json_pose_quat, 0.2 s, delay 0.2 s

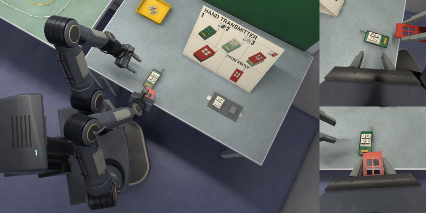R 325 214 66, 39 50 -77, 78 -62 0, 56. L 300 371 89, 49 -32 -81, -55 -84 0, 55. Base. Camera 308 -131 1348, 5 21 -98, 98 -21 0
{"right": {"position": [0.325, 0.214, 0.066], "rotation": [0.147, -0.849, -0.408, -0.303], "gripper": 0.056}, "left": {"position": [0.300, 0.371, 0.089], "rotation": [0.088, 0.911, -0.272, 0.296], "gripper": 0.055}, "base": [0.000, 0.000, 0.000]}

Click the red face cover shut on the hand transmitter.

{"right": {"position": [0.370, 0.301, 0.056], "rotation": [0.144, -0.861, -0.364, -0.324], "gripper": 0.047}, "left": {"position": [0.252, 0.406, 0.107], "rotation": [0.068, 0.928, -0.209, 0.300]}}
